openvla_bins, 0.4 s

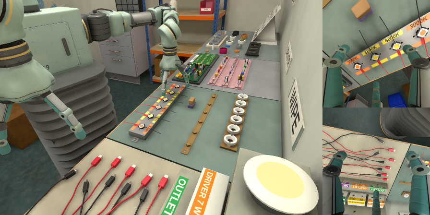R -245 44 403, 6 83 56, 73 -42 54, 142, tips 0 -82 147, 71 41 147, -71 41 147. L 46 -103 867, 6 83 56, -47 52 -72, 135, tips 0 76 148, 66 -38 148, -66 -38 148. Base. Camera 470, -6 -83 -56

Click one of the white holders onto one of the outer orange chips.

128 128 128 128 128 128 255 128 128 128 128 128 128 128 128 128 132 132 122 128 128 128 246 128 121 128 123 131 128 133 131 128 128 128 128
